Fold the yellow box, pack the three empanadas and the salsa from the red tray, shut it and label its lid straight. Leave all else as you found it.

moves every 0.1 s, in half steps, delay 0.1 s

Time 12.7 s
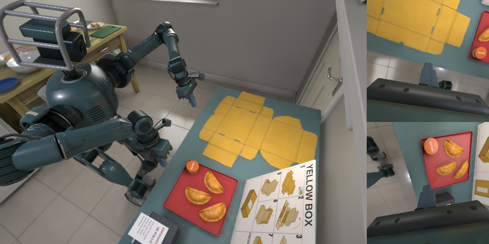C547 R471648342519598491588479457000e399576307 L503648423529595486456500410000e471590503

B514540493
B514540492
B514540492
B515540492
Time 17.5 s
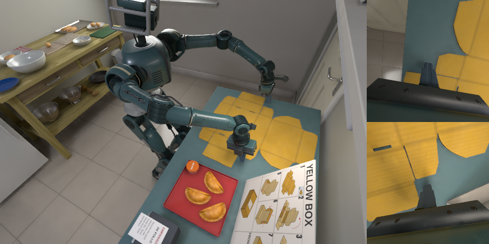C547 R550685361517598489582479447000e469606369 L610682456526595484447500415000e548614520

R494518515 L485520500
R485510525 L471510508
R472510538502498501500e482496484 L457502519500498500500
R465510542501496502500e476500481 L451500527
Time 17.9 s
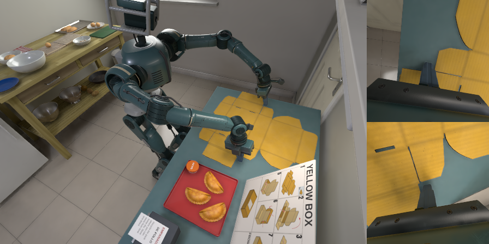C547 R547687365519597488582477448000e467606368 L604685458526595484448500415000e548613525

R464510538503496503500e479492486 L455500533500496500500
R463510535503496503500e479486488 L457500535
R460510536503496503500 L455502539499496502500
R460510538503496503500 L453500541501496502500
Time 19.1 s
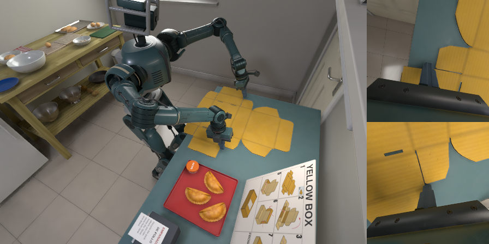C547 R530686381519598490587479455000e457602361 L581684476527595486453500412000e544607550

R456442523504496495540 L504438501499500502540
R445446538508484471535 L501422504491500510540
R444462550515468448500 L497420510482500520539
R450480557521460435500 L496444515473500530500
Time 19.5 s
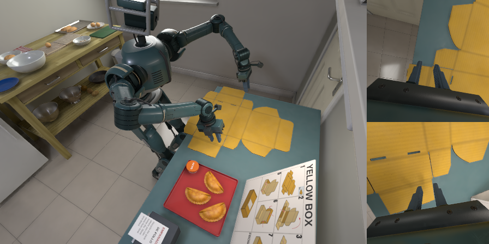C547 R520675389539592499586463464036e438599354 L581668477520596479454490412039e541603556

R460490559523456428500 L494472519466500538500
R463496558523454426500e361596483 L496490522465500544500
R460494553520456429500 L494492519465500542500
R464492540517466442500 L494494515470500533500
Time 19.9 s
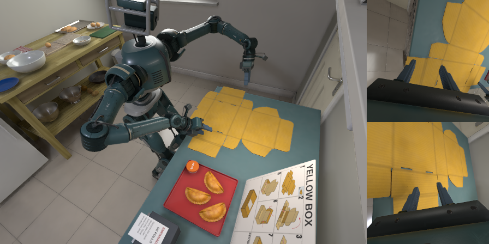C547 R511673401576557531564426480044e408616349 L580663482493589454461455419060e538609565

R472494533513474456500 L497496512476500524500
R477496529510478463500 L499496510482500520500
R476498526512476466500e475530507 L497494510482500520500e496508507
R465496534515470454500e493522504 L494492513475500528500
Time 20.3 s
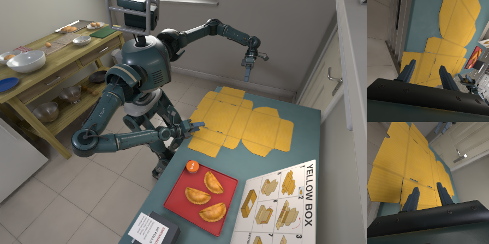C547 R505672408581530550544412483044e399625351 L580661484479578440470437428060e537612567

R454492545518462437500 L496490520469500537500
R444490550521458427500 L498488522463500541500
R436488555521456427500 L498482522463500543500
R428494571505462447500 L497482524463500543500
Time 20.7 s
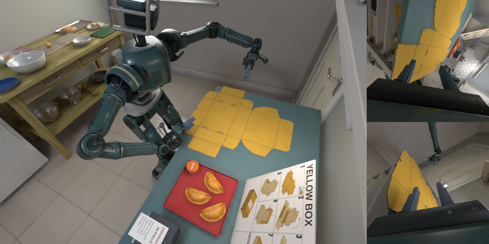C547 R495670416569489571507403478044e402630351 L579659488463555425488417445060e537617568

R425504593485476471500 L498482522463500541500
R447518583477504493500 L498484520467500536500
R479542550477530508500 L499486518473500530500
R499556531479544515500 L502488515476500524500
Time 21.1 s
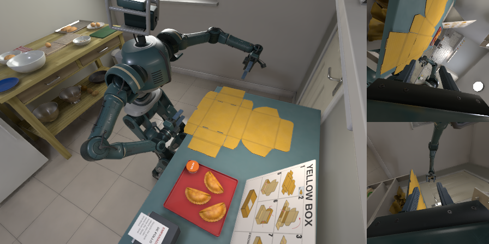C547 R483674434565488575493401490044e402636353 L579655494451518415515406471060e538626565

R505556520483542514500 L502490513481500522500
R505548510489536509500 L501492511485500516500
R505532504494524505500 L500496506491500510500
hold
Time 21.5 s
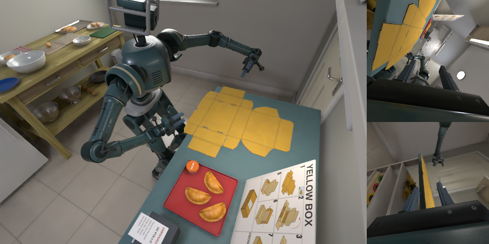C547 R484684437582499557500400499044e398645356 L580653496450502413527405482060e539630563

R502502499
hold
hold
hold
R509504492499498502500
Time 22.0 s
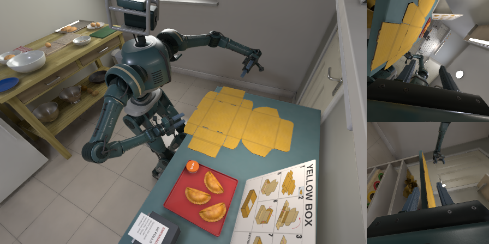C547 R484684437583499556500400500044e399645356 L580653496450502413527405482060e539630563

R519506485
R528508477500496500500
R531510473
R532510474498496499500
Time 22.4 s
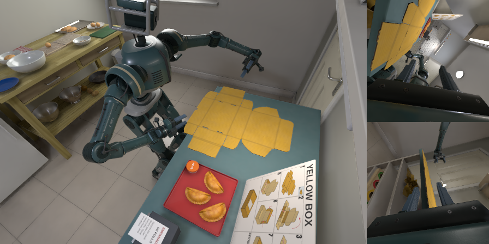C547 R488686434582500558500400500044e400645355 L580653496450502413527405482060e539630563

R534508476
R533506480500498500500
R529502485
R517500492
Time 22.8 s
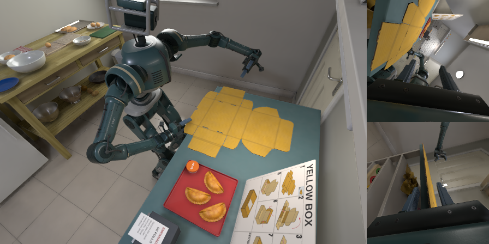C547 R495687428580500560500400500044e405645354 L580653496450502413527405482060e539630563

hold
R507500496500502500460
R507500496501502498460
R507496496499502498460
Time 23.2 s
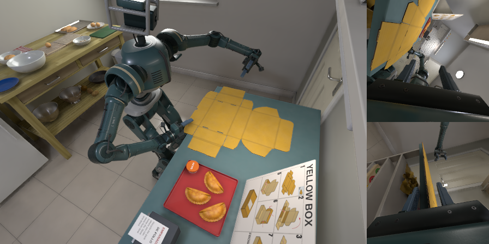C547 R496688428580501560501400500041e405645354 L580653496450502413527405482060e539630563

R507488496499502496500
hold
hold
hold
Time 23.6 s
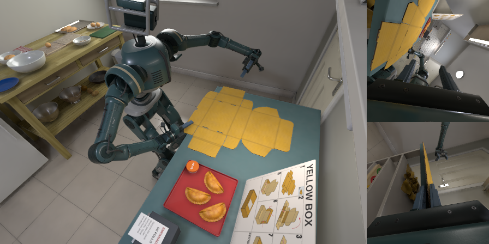C547 R496687428580501560501400500004e405644354 L580653496450502413527405482060e539630563

hold
hold
hold
R503500497501502498512
R500500500
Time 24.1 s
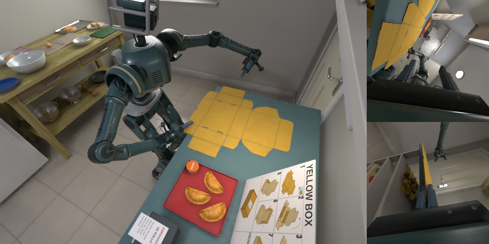C547 R496687428580500560500400500006e405645354 L580653496450502413527405482060e539630563

hold
R497502503500502500500
R492500514500504500500
R487502523500506500500
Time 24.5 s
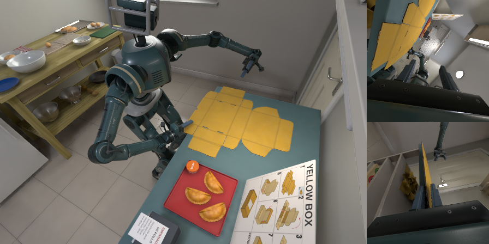C547 R495687429581500559500400500015e405646355 L580653496450502413527405482060e539630563

R491502518
R496500507500502500500
hold
R501500498500500500485
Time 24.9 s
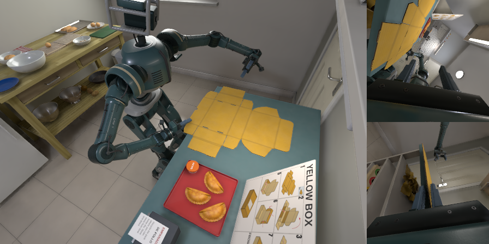C547 R494687432582500557500400500015e404647356 L580653496450502413527405482060e539630563

hold
R500500500
hold
L500500500
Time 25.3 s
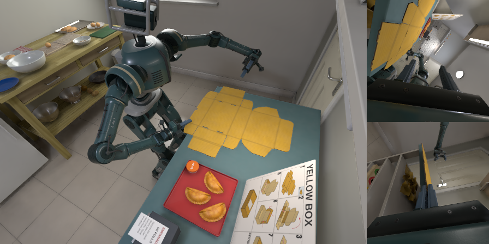C547 R494687431582500557499400500003e404647356 L580653496450502413527405482060e539630563

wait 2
R502496499505502512500
R507490498514504525500
R515480492523506542500
R518474488530508554500
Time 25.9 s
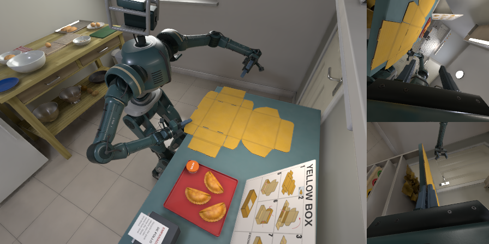C547 R495685431583506556512401494002e402644355 L580653496450502413527405482060e539630563

R518474488531506553500e497466489
R515480490527504545500e510466486
R515482492525504543500e522456481
R513484491525504543500
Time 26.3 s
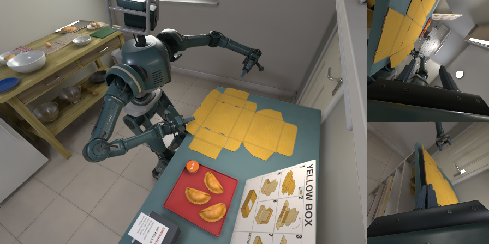C547 R499680429579524556545414474002e404637352 L580653496450502413527405482060e539630563

R513486489525502543500
R513488489523502542500
R516488488527502545500
R521490485530502554500
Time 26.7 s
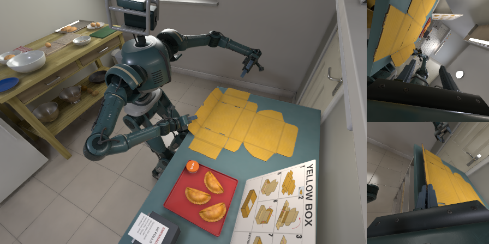C547 R501676428571536561567437460002e412624349 L580653496450502413527405482060e539630563

R526490482535502560500
R530494482538502565500
R532500482537502567500
R532504482538502565500
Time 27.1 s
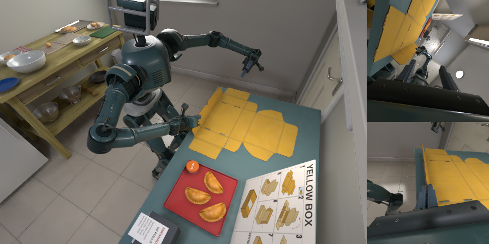C547 R507673424552546572585483450002e423612349 L580653496450502413527405482060e539630563

R532510482538502565500
R532516484538500565500
R530520484538500565500
R527524487538502563500
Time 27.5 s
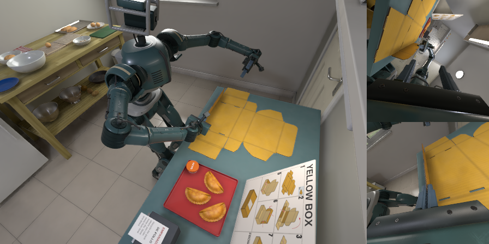C547 R513673420530543585580538453002e438612352 L580653496450502413527405482060e539630563

R524526490533502557500e558540517
R518522495525502543500e540544514 Le500502500
R511516499516502525500
hold
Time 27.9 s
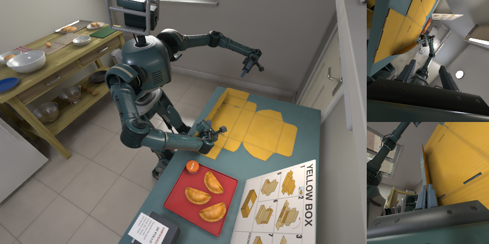C547 R518677417516532593559573465002e447619354 L580653496450502413527405482060e539630563

R501508502503500505500
hold
hold
hold
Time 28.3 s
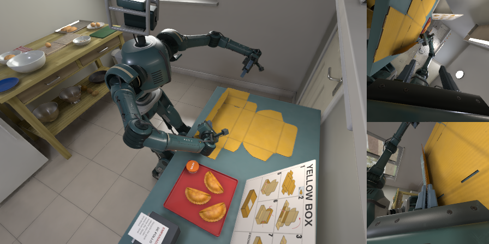C547 R518677417516531594557575465002e448619355 L580653496450502413527405482060e539630563

R499506504501500498500
R496504505495500490500
R491498508487500480500
R485490510479500465500
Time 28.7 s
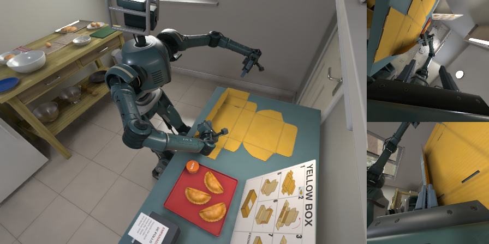C547 R518677417517533593560571463002e445618354 L580653496450502413527405482060e539630563

R479476515472498452500
R472458517470498446500
R464436517474492447500e427464485 L499504498
R451414517482484453500e427464492 L493514490
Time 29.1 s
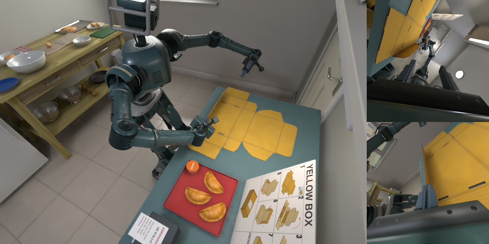C547 R513670420531543585580537452002e431611350 L580653496450502413527405482060e539630563

R443400517493476460500e428474496 L486532477e501508496
R439398518499472468500 L477554464e502516492
R446406514501474475500 L475558457
R460432509503480482500 L478550467
